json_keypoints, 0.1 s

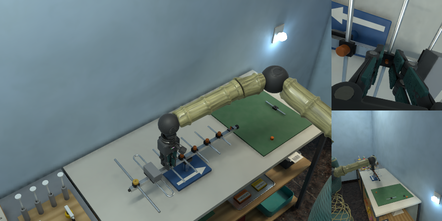R 784 140 942, 1 0 -100, 19 98 0, 21. Base. Camera 51 966 2231, 50 -55 -67, -74 -67 0
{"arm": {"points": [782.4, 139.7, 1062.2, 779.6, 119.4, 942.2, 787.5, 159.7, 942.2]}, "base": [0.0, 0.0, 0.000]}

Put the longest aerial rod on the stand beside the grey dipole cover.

{"arm": {"points": [781.6, 140.0, 1062.0, 777.6, 112.8, 941.9, 788.2, 167.0, 942.0]}}
